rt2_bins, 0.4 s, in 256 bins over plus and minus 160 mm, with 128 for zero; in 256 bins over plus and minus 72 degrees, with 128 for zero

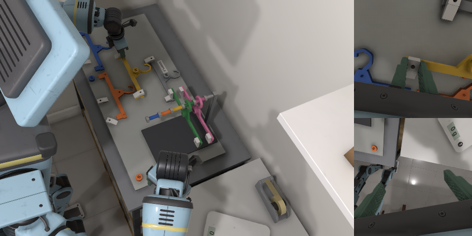R 376 -301 1081, 0 1 -100, 43 -91 -1, 110. L 502 430 853, 12 2 -99, 0 -100 -2, 21. Base. Camera 188 -583 2072, 28 43 -86, 90 -42 8

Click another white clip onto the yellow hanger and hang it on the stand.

0 128 128 128 128 128 128 0 107 74 150 128 86 128 255 128 128 128
